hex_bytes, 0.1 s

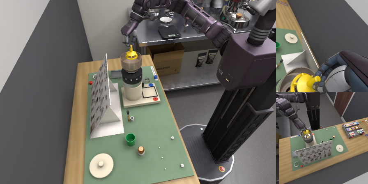R -48 453 755, 0 100 0, -76 0 -64, 6, tips 13 30 105, 20 51 105, 6 46 105, -8 35 50, -18 34 45. Base. Camera 1665, -2 73 69, 100 2 0

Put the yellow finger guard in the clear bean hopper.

8037FD8CA800800800FFF800800800800800800800800800800800800800800800800800800
